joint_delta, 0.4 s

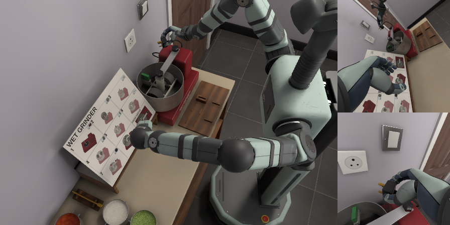R joints 149 4 -17 121 8 29 68, 559 -375 1141, 67 19 -72, 36 -93 9, 31, tips 12 17 104, 20 61 105, 5 61 105, -8 36 47. L joints 133 26 27 80 0 -53 -81, 564 151 1145, 1 0 -100, -17 98 0, 45, tips 12 -11 104, 18 -68 106, 3 -68 105, -10 -69 102. Torso joints 822. Base. Camera 406 650 2085, 8 -55 -83, -99 -10 -4

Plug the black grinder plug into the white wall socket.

R440395631362744276823485t503518496i499490498m499490497r500500500 L501500500501500500500500t500500500i500500500m501500500r500500500
